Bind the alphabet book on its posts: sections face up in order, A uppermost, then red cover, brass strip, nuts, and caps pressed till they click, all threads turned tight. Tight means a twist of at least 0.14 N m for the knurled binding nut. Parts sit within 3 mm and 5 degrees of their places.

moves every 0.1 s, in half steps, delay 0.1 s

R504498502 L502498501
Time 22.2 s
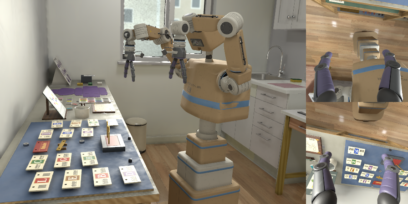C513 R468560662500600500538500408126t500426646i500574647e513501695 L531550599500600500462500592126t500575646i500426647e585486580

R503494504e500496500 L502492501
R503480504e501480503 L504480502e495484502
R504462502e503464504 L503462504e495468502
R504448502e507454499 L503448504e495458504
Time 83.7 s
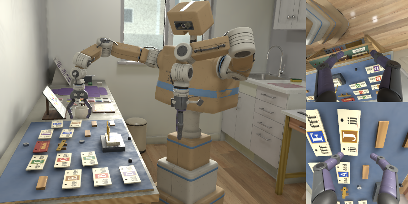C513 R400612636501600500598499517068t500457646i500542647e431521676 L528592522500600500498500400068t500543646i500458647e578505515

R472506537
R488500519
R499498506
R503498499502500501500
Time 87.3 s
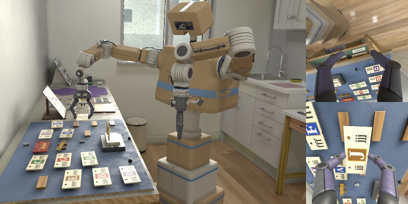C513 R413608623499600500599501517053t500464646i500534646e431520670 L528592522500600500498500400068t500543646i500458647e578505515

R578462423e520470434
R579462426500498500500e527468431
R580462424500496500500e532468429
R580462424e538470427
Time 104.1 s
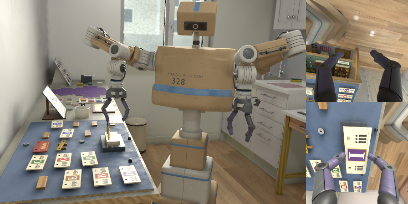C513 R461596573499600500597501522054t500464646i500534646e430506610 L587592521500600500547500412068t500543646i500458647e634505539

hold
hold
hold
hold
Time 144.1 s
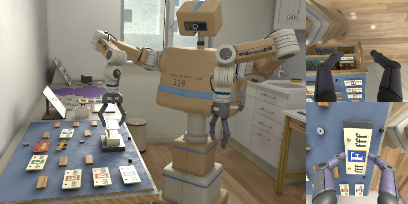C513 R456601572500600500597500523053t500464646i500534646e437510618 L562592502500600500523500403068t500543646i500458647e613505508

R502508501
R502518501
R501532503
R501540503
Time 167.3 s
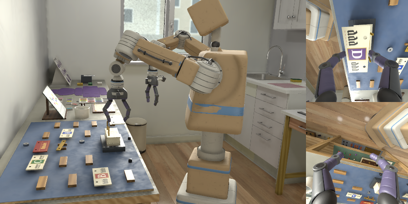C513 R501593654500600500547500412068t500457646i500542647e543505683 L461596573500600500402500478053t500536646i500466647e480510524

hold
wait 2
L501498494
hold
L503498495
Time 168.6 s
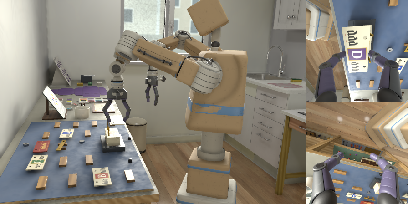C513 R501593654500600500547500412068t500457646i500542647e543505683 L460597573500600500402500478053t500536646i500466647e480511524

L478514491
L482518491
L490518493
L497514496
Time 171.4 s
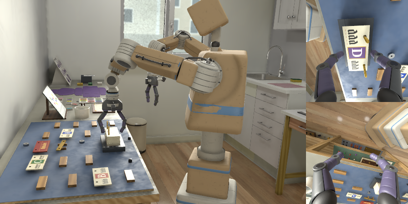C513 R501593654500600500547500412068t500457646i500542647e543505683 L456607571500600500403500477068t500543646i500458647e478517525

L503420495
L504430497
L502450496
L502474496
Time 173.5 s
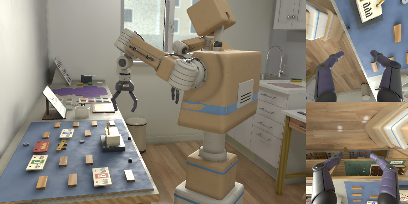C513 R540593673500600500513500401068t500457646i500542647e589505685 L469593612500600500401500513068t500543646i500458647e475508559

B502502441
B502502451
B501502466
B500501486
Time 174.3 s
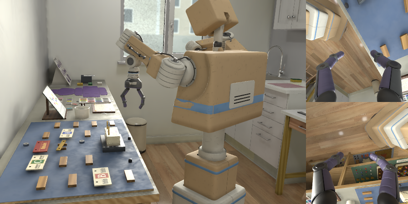C513 R556593677500600500498500400068t500457646i500542647e606505682 L476593627500600500404500528068t500543646i500458647e475508573

L492498485500498500500
L481498468e481488477
L464498443500494500500e464482457
L449498424500492500500
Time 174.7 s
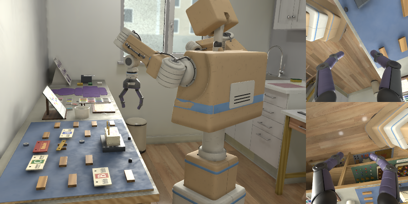C513 R556593677500600500498500400068t500457646i500542647e606505682 L472593621500600500403500526068t500543646i500458647e470506568

L439498413500490500500
L437498409500490500500
L436498406500490500500
L438498407500490500500
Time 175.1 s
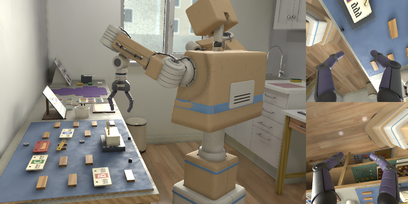C513 R555593677500600500498500400068t500457646i500542647e606505682 L458593603500600501402500519068t500543646i500458647e457505550

L438500410498490499500
L438504410498490499500e475504426
L438508410499490502500e479506426
L440510411499490502500e483510428
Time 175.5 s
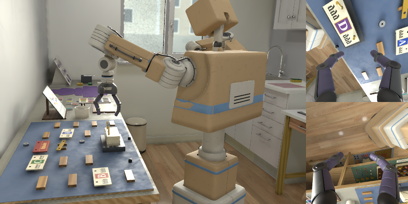C513 R555593677500600500498500400068t500457646i500542647e606505682 L445594584500600501401500512068t500543646i500458647e451506533

L440514411500490500500e485518434
L440518411500490500500e486526435
L441520413499490502500e490528441
L441520413499492502500
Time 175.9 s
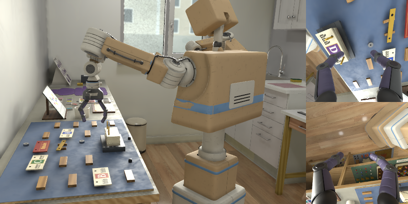C513 R555592677500600500498500400068t500457646i500542647e606505682 L431598566500600501400500504068t500543646i500458647e448511517

L441520413497492501500
L441522413499490502500
L439522413499490502500
L439522413499490502500
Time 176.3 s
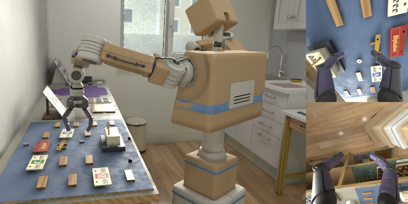C513 R555592677500600500498500400068t500457646i500542647e606505682 L418603548500600501400500498068t500543646i500458647e448516506

L441520413499490502500
L442520416499490502500
L441520413499490502500e495528497
L440522415499490502500e492534507
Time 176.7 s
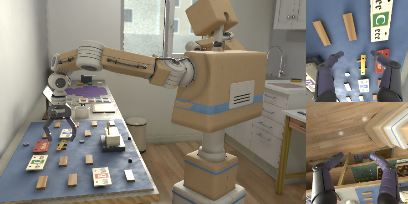C513 R555592676500600500498500400068t500457646i500542647e606505682 L405608530501600501400501491068t500543646i500458647e447521502

L442522416499490502500e489534521
L447518423499492502500e485536537
L460512441499494502500
L477506466499496502500
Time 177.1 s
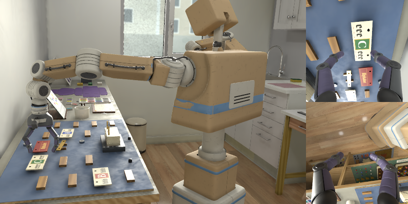C513 R555592676500600500498500400068t500457646i500542647e606505682 L393613514501600501401501484068t500543646i500458647e445528507

L490500484
hold
hold
hold
hold
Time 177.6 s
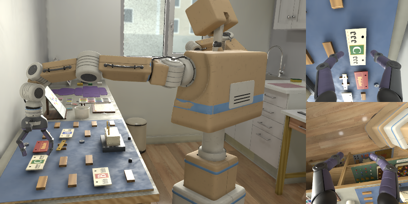C513 R555592676500600500498500400068t500457646i500542647e606505682 L391614512500600500401500484068t500543646i500458647e445530510

hold
L507496504
L508494506
hold
L506496501
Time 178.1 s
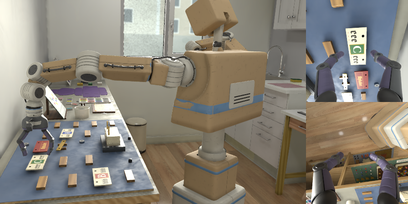C513 R555592676501600500498500400068t500457646i500542647e606505682 L392613513500600500401500484068t500543646i500458647e445529509

hold
hold
L504506502
L504516505
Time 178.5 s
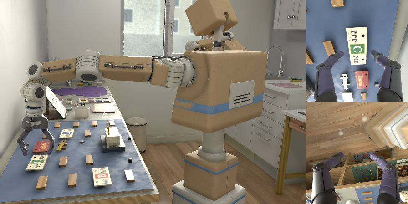C513 R555592676500600500498500400068t500457646i500542647e606505682 L392614513500600500401500484068t500543646i500458647e445530509

L504530505499498502500
L503538504
L504532502e498532517
L504520502t500494500i500506500
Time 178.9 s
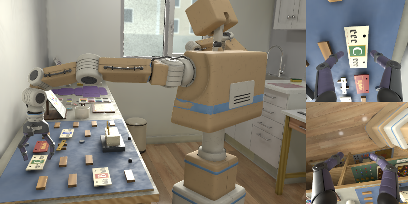C513 R555592676500600500498500400068t500457646i500542647e606505682 L392621514500600500401500483068t500543646i500458647e445535511

L504510500t500499500i500502500
L504502500t500495499i500508499
Lt500495500i500505500
Li500505500
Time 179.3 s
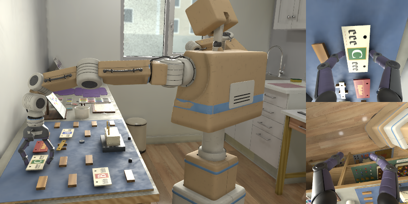C513 R555592677500600500498500400068t500457646i500542647e606505682 L391624514500600500401500483059t500539646i500463646e445536511

Lt500499500i500505500
Lt500498499
Lt500494499i500510498
Lt500493499
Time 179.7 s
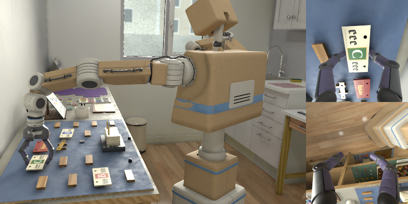C513 R555592677500600500498500400068t500457646i500542647e606505682 L391624514500600500401500483054t500537646i500466647e445536511

L504494500t500492499i500510498
L506480501i500510498
L511464505
L531450523
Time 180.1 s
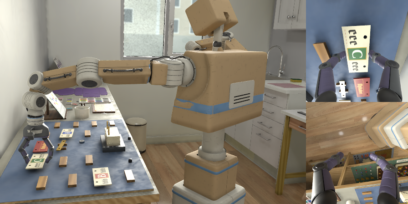C513 R555592677501600500498500400068t500457646i500542647e606505682 L392620514500600500401500483053t500536646i500466646e445534510

L553444541500498500500
L572446557
L581454566e515476458
L584460568e510474480
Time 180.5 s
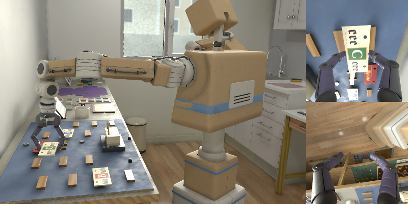C513 R555592676501600500498500400068t500457646i500542647e606505682 L405610525499600500402499482053t500536646i500466646e448527496

L584462568499498497500e505474494
L587462572e503470504
L587462572501498498500e500468513
L586462569502498496500e498464526
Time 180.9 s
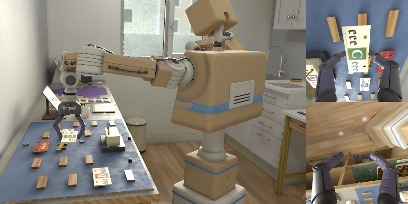C513 R555592677501600500498500400068t500457646i500542647e606505682 L421603539498600500402498481053t500536646i500466646e449521495

L587462572e497460537
R503498499 L587466572500498496500e496460547
L589470573499496497500e498456557
L590478574e498456564
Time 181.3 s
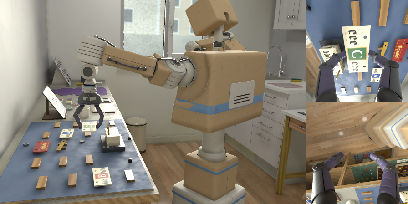C513 R555592676501600500498500400068t500457646i500542647e606505681 L439596554498600500402498480053t500536646i500466646e449513504

L590488574e498466573
L589496573502498496500e498478578
L584504568e501484581
L566506552
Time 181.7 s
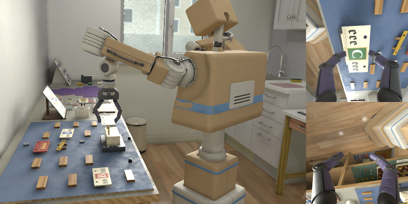C513 R555592677500600500498500400068t500457646i500542647e606505681 L456595568498600500402498479053t500536646i500466646e449507519

L546504533
L524502515
hold
hold
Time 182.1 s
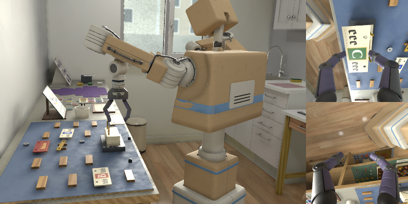C513 R555592677500600500498500400068t500457646i500542647e606505682 L462596573499600500402499479053t500536646i500466646e450506524

L503498499
hold
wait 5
L499498497
hold
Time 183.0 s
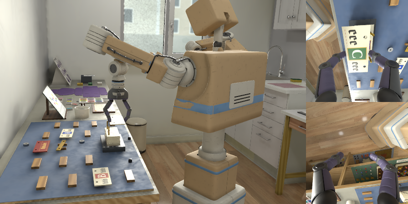C513 R555592677500600500498500400068t500457646i500542647e606505682 L462596573500600500402500479053t500536646i500466646e450506524

L500498496
hold
hold
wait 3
L490500497
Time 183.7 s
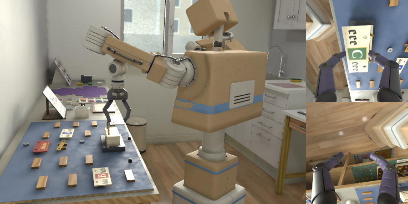C513 R555592677500600500498500400068t500457646i500542647e606505682 L461596573500600500402500478053t500536646i500466646e450507524

L480506494500498500500
L476514494
L479516493
L488516496
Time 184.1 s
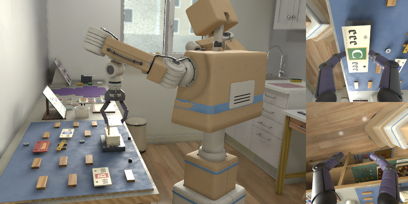C513 R555592677500600500498500400068t500457646i500542647e606505682 L457599572500600500403500478053t500536646i500466646e449509523

L497514496
L501508498
hold
hold
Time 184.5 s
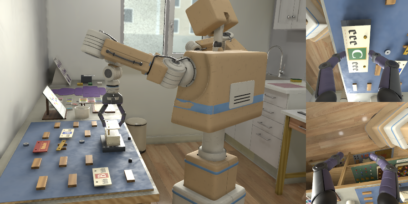C513 R555592677500600500498500400068t500457646i500542647e606505682 L456602571500600500403500478053t500536646i500466646e448510523

hold
L503512499
L503526499
L503530499
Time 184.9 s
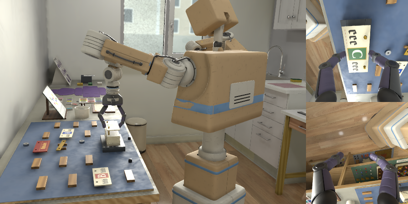C513 R555592677500600500498500400068t500457646i500542647e606505682 L456605572500600500403500478053t500536646i500466646e447512523

L501526498t500494499i500508499
L501518498t500498500i500503500
L501508498t500501500i500499500
Lt500503500i500497500
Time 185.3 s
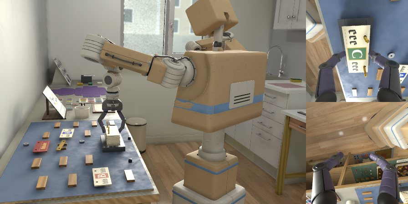C513 R555592677500600500498500400068t500457646i500542647e606505682 L456609572500600500403500478055t500537646i500465647e447515524

Lt500505500i500495500
Lt500506500i500492500
Lt500503500i500494500
Li500497500
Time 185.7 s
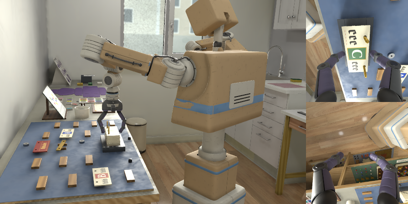C513 R555592677500600500498500400068t500457646i500542647e606505682 L456609571500600500403500478067t500543646i500459647e447515524

L503494499
L503484499
L503466499
L503442499
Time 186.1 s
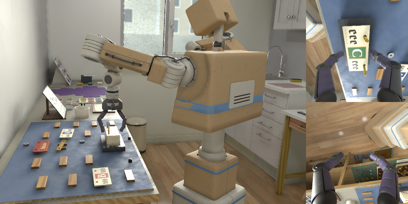C513 R555592677500600500498500400068t500457646i500542647e606505682 L456606572500600500403500478068t500543646i500458647e447513524

L503424499e515456492
L501432498
L503452499
L501476498
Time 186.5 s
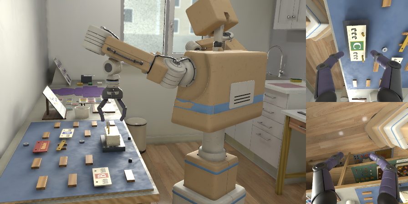C513 R555592677500600500498500400068t500457646i500542647e606505682 L456593571500600500403500478068t500543646i500458647e450506521

hold
hold
hold
hold
B500500505
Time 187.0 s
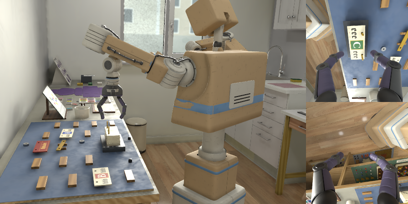C513 R555592677500600500498500400068t500457646i500542647e606505682 L456592571500600500403500478068t500543646i500458647e450505521

L503498499 B500500515
B499500528
B499500539
B498500549
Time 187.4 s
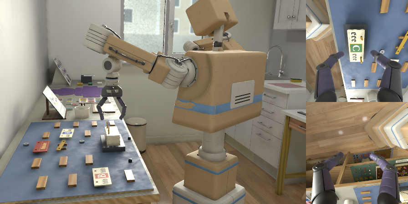C513 R549593675500600500504500400068t500457646i500542647e597505684 L456592565500600500404500472068t500543646i500458647e453506512

B498501558
B498501566
B498500572
B498500577
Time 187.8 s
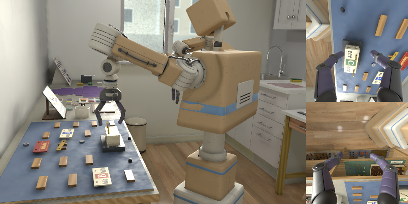C513 R530592669500600500521500402068t500457646i500542647e575505685 L458592543500600500410500456068t500543646i500458647e466506490

B498500580
B498501580
B497501581
B497500579
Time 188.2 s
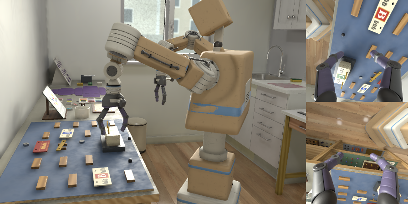C513 R507592655501600500543500410068t500457646i500542647e547505682 L466592517500600500423500436068t500543646i500458647e486506466

B498500574
B498500568
B498500559
B499500552
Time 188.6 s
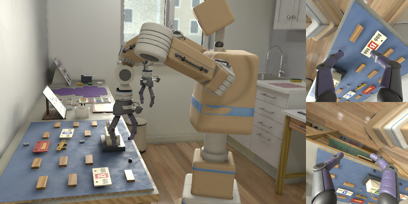C513 R490592639501600500561500421068t500457646i500542647e524505674 L479593495500600500438500421068t500543646i500458647e508506450

B499501542
B499501531
B499500518
B500500509
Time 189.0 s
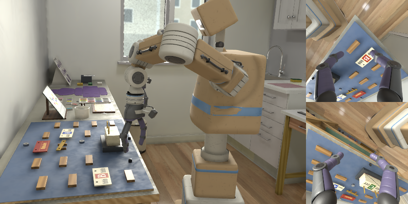C513 R482592629500600500570500428068t500457646i500542647e514505668 L487593484500600500447500415068t500543646i500458647e520506444

B500500508
B501500516
B501500529
B501501540
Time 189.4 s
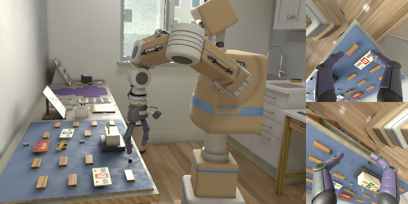C513 R480592625500600500572500431068t500457646i500542647e509505665 L490592481500600500451500413068t500543646i500458647e525506441

B501501550
B501501560
B501501566
B501502573
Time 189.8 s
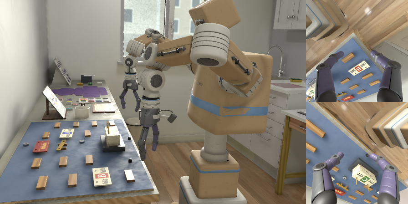C513 R471592609500600500582500443068t500457646i500542647e492505652 L503592468500600500465500406068t500543646i500458647e545506434

B501502579
B501502581
B502502581
B502502579
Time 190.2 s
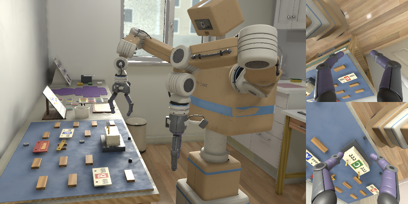C513 R462592583500600501593500463068t500457646i500542647e473505630 L526593454500600500487500401068t500543646i500458647e575506430

B501502578
B501501572
B501501566
B501501559
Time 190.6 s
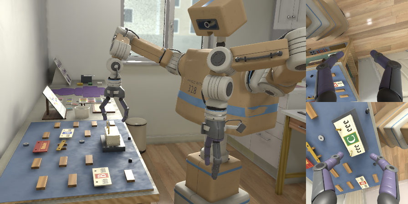C513 R459592557500600501599500484068t500457646i500542647e460505606 L550593445500600500509500400068t500543646i500458647e603506432

B501501548
B501501538
B501501527
B500501516
